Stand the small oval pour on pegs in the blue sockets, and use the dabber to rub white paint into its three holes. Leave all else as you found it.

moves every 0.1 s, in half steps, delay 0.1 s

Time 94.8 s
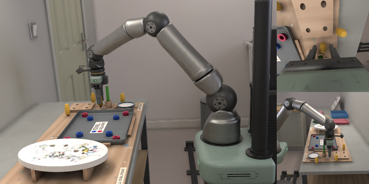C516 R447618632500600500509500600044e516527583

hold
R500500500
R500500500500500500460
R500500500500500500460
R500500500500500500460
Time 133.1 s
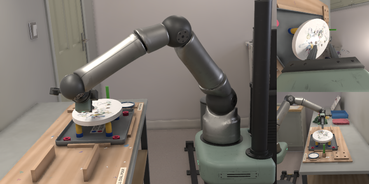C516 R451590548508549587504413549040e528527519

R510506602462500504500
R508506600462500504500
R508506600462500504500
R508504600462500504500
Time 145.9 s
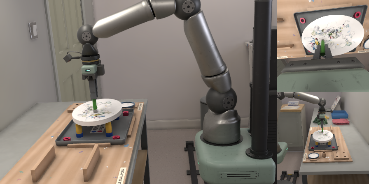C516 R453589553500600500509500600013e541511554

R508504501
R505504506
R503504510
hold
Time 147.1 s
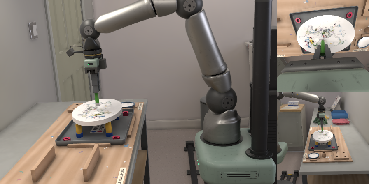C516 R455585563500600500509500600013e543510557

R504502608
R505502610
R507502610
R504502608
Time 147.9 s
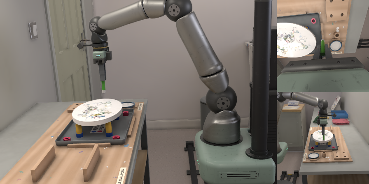C516 R457585611500600500509500600013e535513568

R503540576
R503558548
R500550522
R501530508
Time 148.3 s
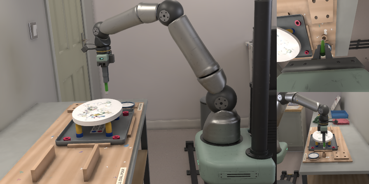C516 R457594628500600500509500600013e528517575

R500516500
hold
R500502498
hold
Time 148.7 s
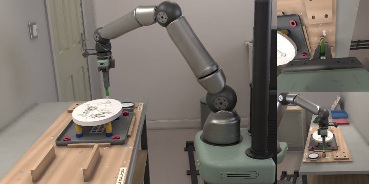C516 R457598629500600500509500600013e527518575

hold
R500500500
hold
R500504500
R502510500
R502518500
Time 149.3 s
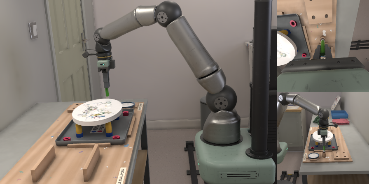C516 R457599629500600500509500600013e527518575

R500528500
R498536500
R500538498
R500532500
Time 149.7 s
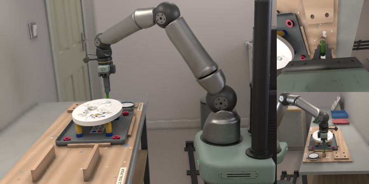C516 R458605629500600500509500600013e526519576

R500520500
R500510500
hold
R500502500
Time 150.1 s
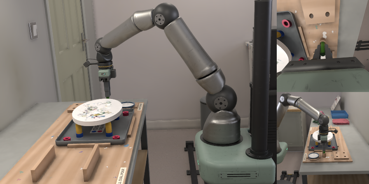C516 R458609629500600500509500600013e525520576

hold
hold
R500502500500500500527
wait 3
R500492500
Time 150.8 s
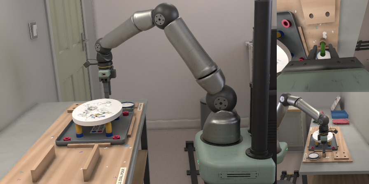C516 R458610629500600500509500600040e525520576

R500480500
R500460500
R500440500
R500428500
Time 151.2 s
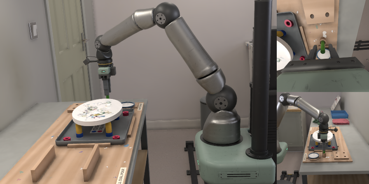C516 R457605629500600500509500600040e526519576

R500430500
R500446500
R500466500
R500482500
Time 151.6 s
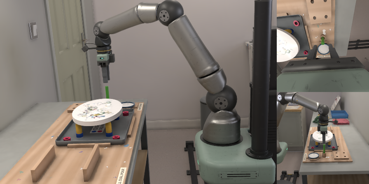C516 R458591629500600500509500600040e529517575

hold
R500498500
hold
hold
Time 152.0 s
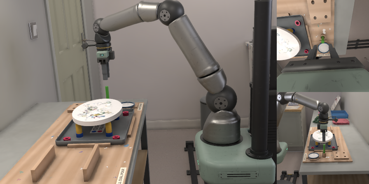C516 R458588629500600500509500600040e530517575

hold
hold
hold
hold
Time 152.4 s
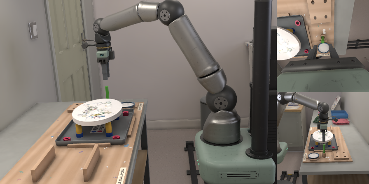C516 R458588629500600500509500600040e530517575

hold
hold
hold
hold
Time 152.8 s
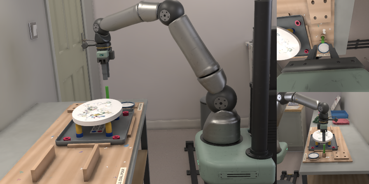C516 R458588629500600500509500600040e530517575

done
